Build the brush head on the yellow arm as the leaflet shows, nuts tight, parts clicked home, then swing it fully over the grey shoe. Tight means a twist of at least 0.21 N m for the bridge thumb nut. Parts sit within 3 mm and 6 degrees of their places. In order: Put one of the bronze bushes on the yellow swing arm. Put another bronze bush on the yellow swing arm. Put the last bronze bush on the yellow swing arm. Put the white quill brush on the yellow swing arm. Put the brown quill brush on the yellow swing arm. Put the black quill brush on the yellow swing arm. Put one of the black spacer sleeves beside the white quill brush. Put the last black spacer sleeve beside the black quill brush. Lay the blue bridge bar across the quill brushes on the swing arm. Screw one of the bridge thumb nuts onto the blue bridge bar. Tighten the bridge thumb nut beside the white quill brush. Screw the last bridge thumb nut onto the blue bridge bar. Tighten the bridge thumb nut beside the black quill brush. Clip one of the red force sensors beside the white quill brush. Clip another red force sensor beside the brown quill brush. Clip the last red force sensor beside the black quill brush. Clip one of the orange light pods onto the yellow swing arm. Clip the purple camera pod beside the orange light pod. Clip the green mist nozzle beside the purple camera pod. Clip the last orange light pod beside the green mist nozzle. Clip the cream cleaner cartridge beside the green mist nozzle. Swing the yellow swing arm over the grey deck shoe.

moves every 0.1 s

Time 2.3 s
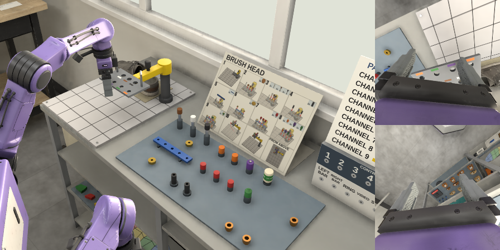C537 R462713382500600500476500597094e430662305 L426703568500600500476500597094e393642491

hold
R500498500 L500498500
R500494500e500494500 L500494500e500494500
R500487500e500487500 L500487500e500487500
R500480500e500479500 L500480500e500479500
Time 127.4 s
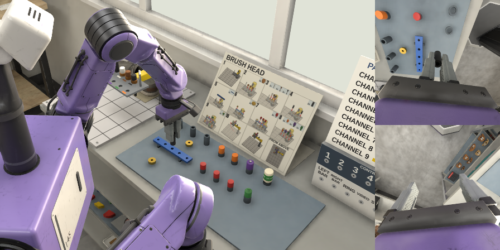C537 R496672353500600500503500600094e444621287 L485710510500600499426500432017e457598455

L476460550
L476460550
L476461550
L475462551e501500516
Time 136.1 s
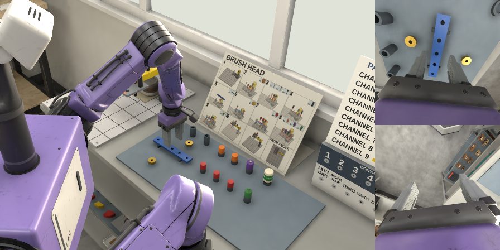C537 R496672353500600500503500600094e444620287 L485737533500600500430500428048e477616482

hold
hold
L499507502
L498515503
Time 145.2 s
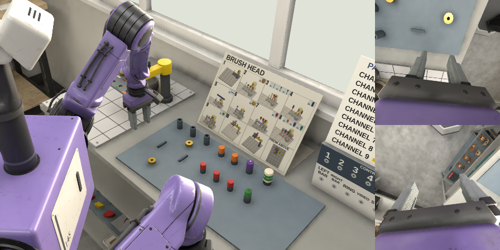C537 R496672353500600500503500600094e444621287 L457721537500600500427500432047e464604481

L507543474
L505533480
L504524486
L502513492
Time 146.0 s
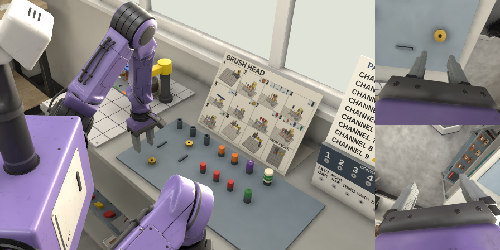C537 R496672353500600500503500600094e444621287 L460738527500600500427500432047e465608489

L514511486500503500500
L519520481500503500500
L519525481500503500500
L513525486500502500500
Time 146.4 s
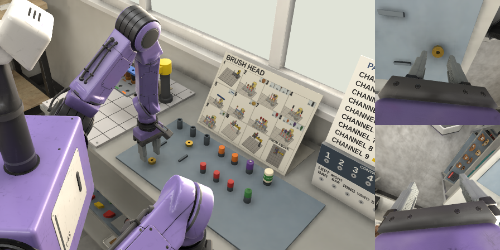C537 R496672353500600500503500600094e444621287 L466745520500600500424500435047e467610491

L506520493500502500500
L502512498
L500506500
hold
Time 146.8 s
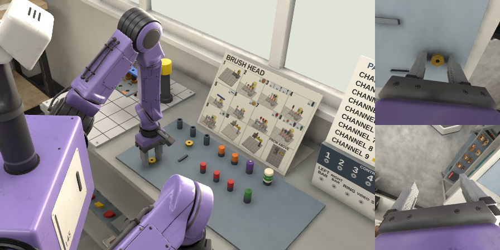C537 R496672353500600500503500600094e444621287 L467749520500600500424500435047e468614496

hold
hold
L500500500500500500460
L500500500500500500460
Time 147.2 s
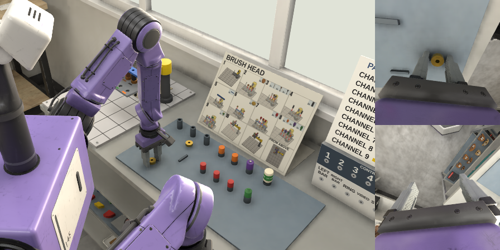C537 R496672353500600500503500600094e444621287 L467749520500600500424500436027e467614496

L500500500500500500462
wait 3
L500491500
L499481501e503489477
L496467507e502483466
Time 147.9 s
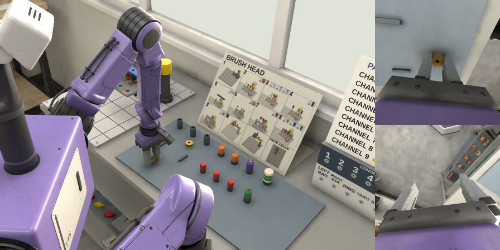C537 R496672353500600500503500600094e444621287 L467747520500600500423500436026e468612493

L493458514e499481462
L489451523500499500500e495482465
L486449530e493485471
L484449535
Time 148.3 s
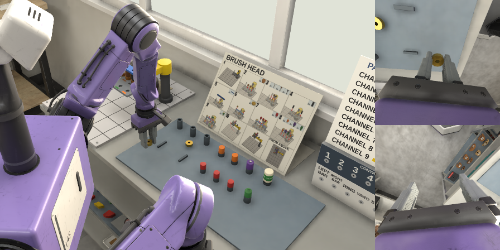C537 R496672353500600500503500600094e444620287 L464731526500600500424500435026e466605481

L483450537
L482450538
L482451539
L481451540500499501500
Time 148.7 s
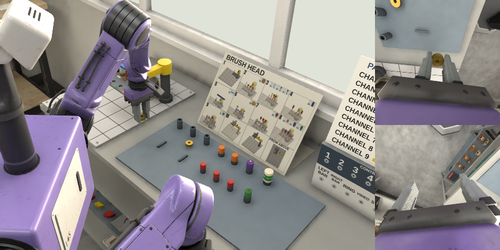C537 R496672353500600500503500600094e444620287 L458713539500600500424500435026e462602477

L481452541
L481453541
L480454542e489498516
L480457544e488500521
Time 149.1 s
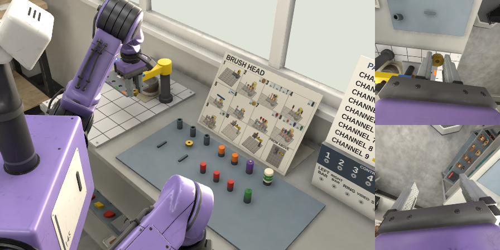C537 R496672353500600500503500600094e444621287 L452698552500600500425500434026e458600481

L478460547500499500500e487502527
L477466550
L475472553
L475479555e489516543
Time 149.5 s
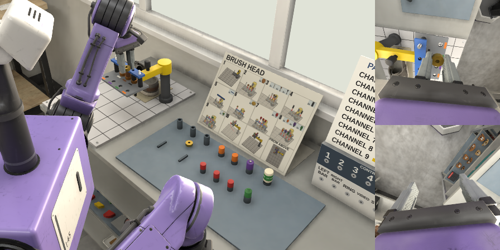C537 R496672353500600500503500600094e444621287 L444683571500600499425500434026e452601492

L474483557e488521546
L474490557501499500500e489527548
L476497555e485530548
L479508547e485530541
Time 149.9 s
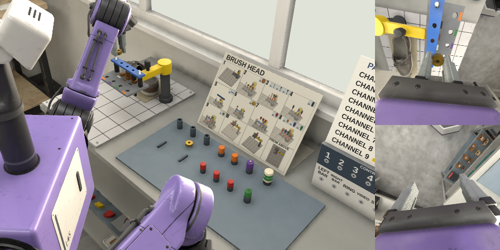C537 R496672353500600500503500600094e444620287 L434679591500600499426499433026e447610509

L484516536
L490519522
L495516511
L499510503
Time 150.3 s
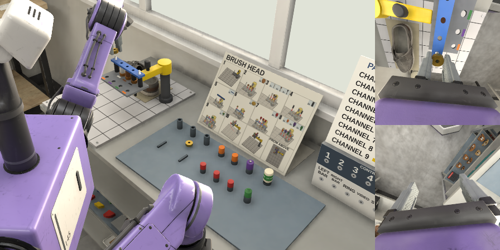C537 R496672353500600500503500600094e444620287 L430684600500600499426500433026e443617519

hold
hold
hold
hold
L500501500
